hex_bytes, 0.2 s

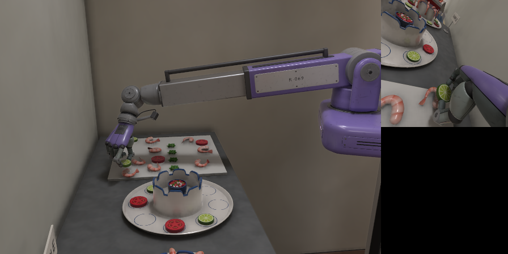R -223 482 1076, 0 100 1, -33 1 -94, 20, tips 16 20 105, 17 76 105, 7 35 84, -8 31 76, -18 32 68. Base. Camera 532, 0 31 95, 100 1 0

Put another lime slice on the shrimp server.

9A4A3F7E57EF7F955BCB3800800800800800800800800800800800800800800800800800800
